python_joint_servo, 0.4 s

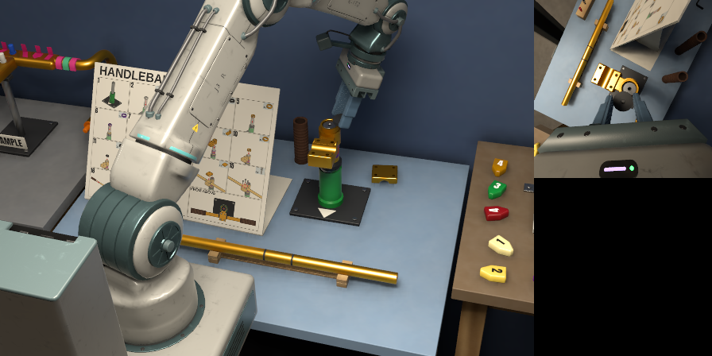R joints 15 49 -11 75 20 74 27, 600 -161 1010, -18 29 -94, 86 51 0, 35. Torso joints 607. Base. Camera -603 -460 1860, 73 28 -63, 31 -95 -6
arm.servo_j([0.261, 0.851, -0.188, 1.312, 0.353, 1.299, 0.475])
arm.gripper.move(0.035)
torso.move(0.607)
base.move(0.000, 0.000, 0.000)

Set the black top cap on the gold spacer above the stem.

arm.servo_j([0.237, 0.841, -0.184, 1.340, 0.359, 1.275, 0.493])
arm.gripper.move(0.000)
